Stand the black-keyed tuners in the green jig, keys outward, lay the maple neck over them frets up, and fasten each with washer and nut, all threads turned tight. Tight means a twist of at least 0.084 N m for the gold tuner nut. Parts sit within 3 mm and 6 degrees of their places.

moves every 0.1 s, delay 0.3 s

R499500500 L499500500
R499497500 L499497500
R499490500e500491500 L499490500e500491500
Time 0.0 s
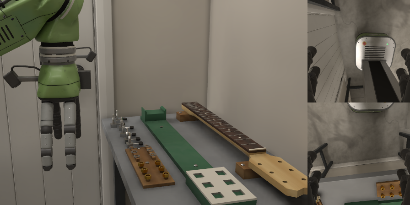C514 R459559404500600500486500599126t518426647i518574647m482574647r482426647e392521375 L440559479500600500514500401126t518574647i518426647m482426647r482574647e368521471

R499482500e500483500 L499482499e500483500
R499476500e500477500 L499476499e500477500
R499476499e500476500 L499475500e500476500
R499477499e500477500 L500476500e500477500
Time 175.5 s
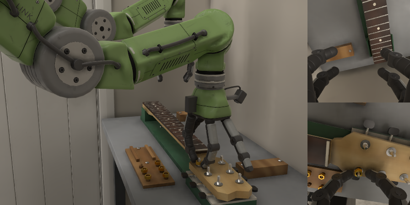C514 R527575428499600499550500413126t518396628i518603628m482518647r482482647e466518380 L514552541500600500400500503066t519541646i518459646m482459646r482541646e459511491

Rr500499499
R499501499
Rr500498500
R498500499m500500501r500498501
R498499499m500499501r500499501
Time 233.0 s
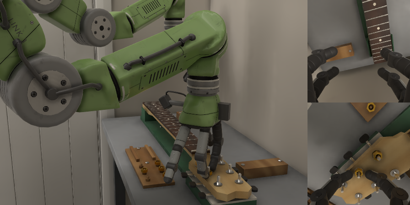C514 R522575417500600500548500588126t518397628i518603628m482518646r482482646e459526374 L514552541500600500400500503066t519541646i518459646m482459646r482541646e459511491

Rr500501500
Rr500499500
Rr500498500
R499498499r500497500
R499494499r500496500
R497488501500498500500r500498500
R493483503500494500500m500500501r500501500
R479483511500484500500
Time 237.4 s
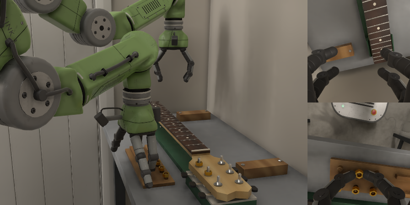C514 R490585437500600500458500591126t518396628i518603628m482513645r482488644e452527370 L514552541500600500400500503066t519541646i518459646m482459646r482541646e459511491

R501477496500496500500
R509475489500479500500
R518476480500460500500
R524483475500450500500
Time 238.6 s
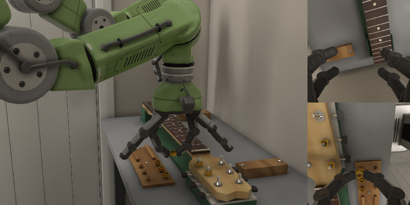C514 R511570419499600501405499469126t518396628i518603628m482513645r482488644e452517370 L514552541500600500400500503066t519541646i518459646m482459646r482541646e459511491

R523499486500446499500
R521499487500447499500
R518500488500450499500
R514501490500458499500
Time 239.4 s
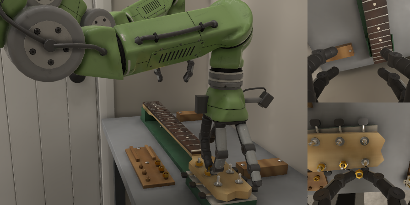C514 R531570408499600500527500404126t518396628i518603628m482513645r482488644e461511374 L514552541500600500400500503066t519541646i518459646m482459646r482541646e459511491

R500500499
hold
hold
R499503499
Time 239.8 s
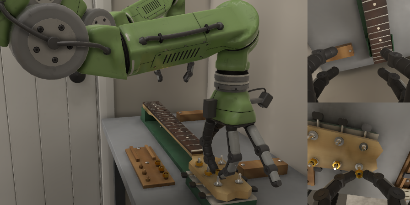C514 R533571407500600500545500411126t518396628i518603628m482513645r482488644e463510374 L514552541500600500400500503066t519541646i518459646m482459646r482541646e458511491

R498507498
R499509498
R499509499
R499506500
R499503499
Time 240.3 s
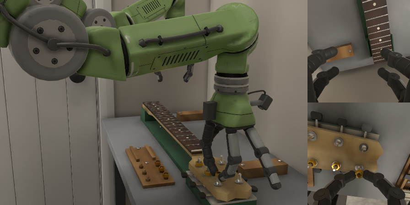C514 R533572406500600500544500410126t518396628i518603628m482513645r482488644e463511374 L514552541500600500400500503066t519541646i518459646m482459646r482541646e459511491

R499501499500503500500
R499501498500506500500m500496499
R500501497501513500500
R500501496501521500500
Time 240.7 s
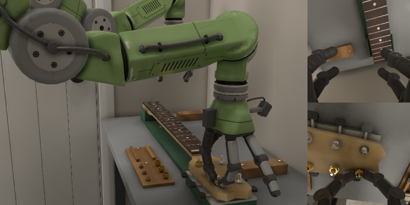C514 R533575406500600500544500410126t518396628i518603628m482513645r482488644e463512374 L514552541500600500400500503066t519541646i518459646m482459646r482541646e459511491

R499501494500532500500
R499501492500543500500
R498501492500551500500m500497499
R496502491500556500500
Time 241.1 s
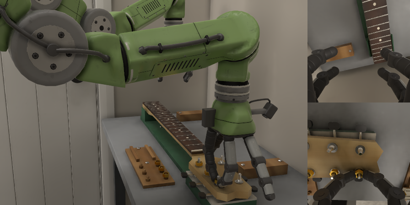C514 R533575406500600500526500403126t518396628i518603628m482513645r482488644e463512374 L514552541500600500400500503066t519541646i518459646m482459646r482541646e459511491

R494502492500558500500
R493501493500558500500
R492501494500558500500
R491501496500558500500
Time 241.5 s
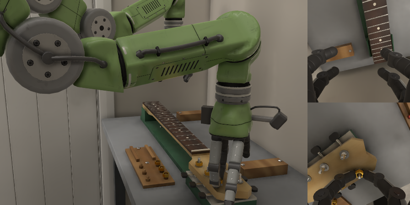C514 R533575403500600500465500406126t518396628i518603628m482513645r482488644e461515373 L514552541500600500400500503066t519541646i518459646m482459646r482541646e459511491

R490501498500557500500
R490501499500557501500
R491501501500557501500
R492501503500557500500
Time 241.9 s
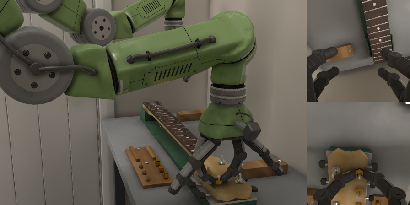C514 R530575400500600500403501477126t518396628i518603628m482513645r482488644e458518372 L514552540500600500400500503066t519541646i518459646m482459646r482541646e459511491

R493501505500557500500m500498499
R494501506500558500500
R495501507500558501500m500498500
R497500507500557501500m500497500
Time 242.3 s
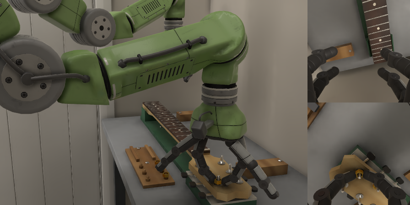C514 R527575401500600500419500559126t518396628i518603628m482513644r482488644e456521371 L514552541500600500400500503066t519541646i518459646m482459646r482541646e459511491

R499500507500557500500
R500501508500557500500
R502501507500557500500
R504501506500557500500
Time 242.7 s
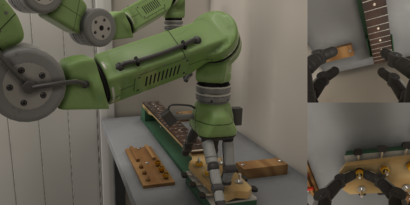C514 R525575404500600500493500600126t518396628i518603628m482514644r482489644e456523371 L514552541500600500400500503066t519541646i518459646m482459646r482541646e459511491

R506500505500556500500
R507500503501556500500
R507500501501557500500m500498500
R507500500500553500500
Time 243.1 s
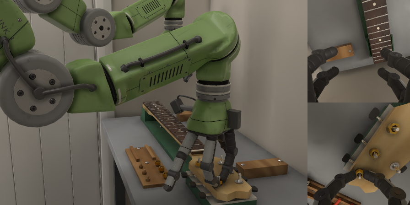C514 R526575408501600500572500570126t518396628i518603628m482514644r482488644e458526373 L514552541500600500400500503066t519541646i518459646m482459646r482541646e459511491

R504501499500533500500
hold
Rr500507497
hold
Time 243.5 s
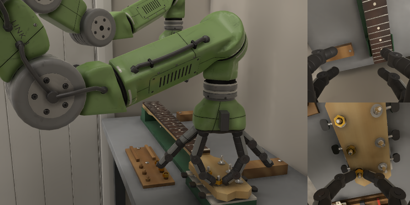C514 R529575409500600500600500493126t518396628i518603628m482514645r482488644e462527374 L514552541500600500400500503066t519541646i518459646m482459646r482541646e459511491

Rm500504499r500497499
hold
Rr500497499
R499500499500500500500m500505500r500496500
R499499499m500507502r500495501
